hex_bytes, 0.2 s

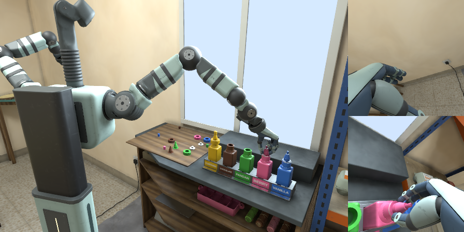R 361 432 818, 0 100 0, 100 0 6, 17, tips 13 24 105, 20 55 105, 4 53 105, -9 36 47. L -606 199 1344, 0 100 0, -10 0 -99, 81, tips 13 10 103, 18 -89 104, 3 -89 105, -11 -90 102. Base. Camera 593, -1 32 95, 100 2 0

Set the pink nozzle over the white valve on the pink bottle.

8258067F48037FE801BA57FE7D280380182E801800831803800800800800800800800800800000800800800800800800800800800800800800800800800
